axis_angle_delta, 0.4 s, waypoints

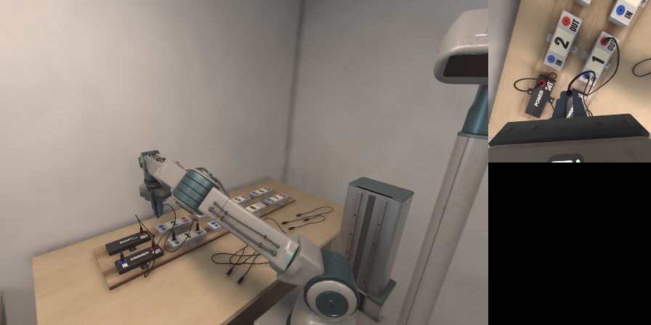R 210 -655 164, -7 -5 -100, -53 85 0, 10. Base. Camera 504 187 646, -63 -72 -30, -76 65 4

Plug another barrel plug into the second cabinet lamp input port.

position: -2.0 -5.3 -1.9; rotation: -0.45 0.48 0.75 26.7; gripper: 0.0
base: 0.0 0.0 0.0
